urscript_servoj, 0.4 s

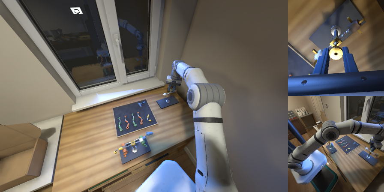R joints -49 54 55 0 70 -168, 528 537 983, 1 1 -100, 59 -81 -1, 25. Torso joints 516. Base. Head 52 47. Camera -27 212 1547, 42 53 -73, 78 -62 0
servoj([-0.8526, 0.9441, 0.9539, 0.0047, 1.2296, -2.9252])
rq_move(196)
set_torso([0.516])
set_base([0.000, 0.000, 0.0000])
set_head([0.9004, 0.8224])

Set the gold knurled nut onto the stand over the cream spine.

servoj([-0.8516, 0.9700, 0.9198, 0.0047, 1.2379, -2.9260])
rq_move(255)
set_head([0.8988, 0.8225])
